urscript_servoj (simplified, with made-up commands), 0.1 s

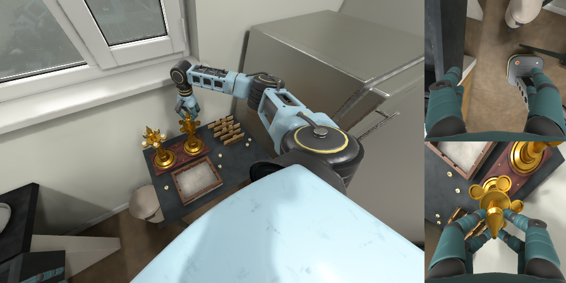R joints 68 47 -70 75 75 -89 -3, 552 -312 263, -1 1 -100, 88 47 0, 21, tips 19 -19 131, 19 18 131, -19 8 127, -19 -8 127. L joints -26 65 12 121 63 -89 113, 338 393 210, 0 0 -100, 0 -100 0, 112, tips 19 66 131, 19 -66 131, -19 -66 131, -19 66 131. Torso joints 835. Base. Head -43 55. Camera 106 -49 765, 42 -39 -82, -68 -73 0
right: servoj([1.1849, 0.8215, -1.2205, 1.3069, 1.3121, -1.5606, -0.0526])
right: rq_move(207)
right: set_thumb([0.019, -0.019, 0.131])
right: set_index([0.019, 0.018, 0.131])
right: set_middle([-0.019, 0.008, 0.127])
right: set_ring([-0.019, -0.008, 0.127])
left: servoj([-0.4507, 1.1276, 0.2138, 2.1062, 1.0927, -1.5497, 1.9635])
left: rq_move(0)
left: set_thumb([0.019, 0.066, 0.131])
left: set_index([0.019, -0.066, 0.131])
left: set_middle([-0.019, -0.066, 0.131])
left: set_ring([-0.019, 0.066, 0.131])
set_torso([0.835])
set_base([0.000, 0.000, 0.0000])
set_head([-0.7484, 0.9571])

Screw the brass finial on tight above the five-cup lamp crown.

right: servoj([1.1354, 0.8584, -1.1650, 1.3761, 1.2908, -1.5766, 0.5847])
right: rq_move(241)
right: set_thumb([0.019, -0.012, 0.128])
right: set_index([0.019, 0.004, 0.126])
right: set_middle([-0.019, 0.007, 0.127])
set_base([0.000, 0.000, -0.0002])
